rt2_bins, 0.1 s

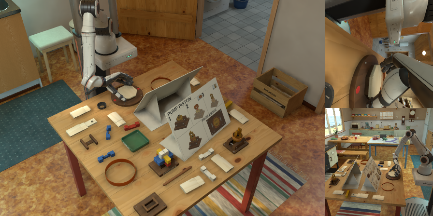R 432 -94 42, 49 54 -68, -70 72 6, 122, tips 20 -6 177, 30 141 178, 6 133 178, -18 134 173, -39 136 152. Base. Camera 1913 -978 1464, -58 46 -68, 63 78 0

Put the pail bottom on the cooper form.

0 128 128 128 128 128 128 21 128 127 128 128 128 128 128 128 128 128 128 128 128 129 127 128 128 128
